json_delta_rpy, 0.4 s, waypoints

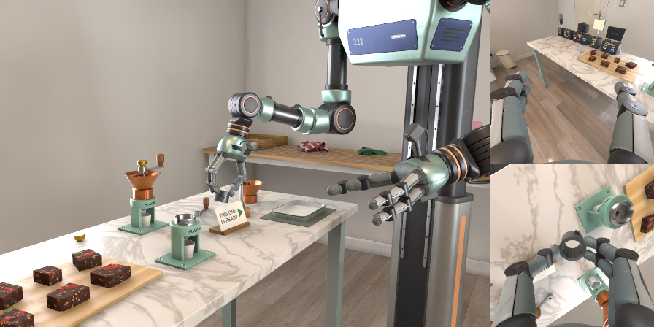R 445 -219 157, 28 4 -96, 95 8 29, 34, tips 0 -27 145, 12 24 146, -12 24 146. L 491 342 260, 92 -26 -29, -27 -96 -2, 126, tips 0 75 145, 12 -74 147, -12 -74 147. Base. Camera 959 848 422, -47 -87 -16, -88 48 1

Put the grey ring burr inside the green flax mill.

{"right": {"position": {"x": 88.0, "y": 31.2, "z": 28.3}, "rotation": {"roll": 3.6, "pitch": 9.8, "yaw": -27.5}, "grip": 0.15, "thumb": {"thumb_x": 0.0, "thumb_y": 12.8, "thumb_z": -3.9}, "index": {"index_x": 0.0, "index_y": -8.9, "index_z": -2.4}, "middle": {"middle_x": 0.0, "middle_y": -9.0, "middle_z": -2.4}}, "left": {"position": {"x": 0.3, "y": 0.1, "z": 0.1}}, "base": {"forward": -0.1, "left": -0.1, "turn_left": 0.0}}
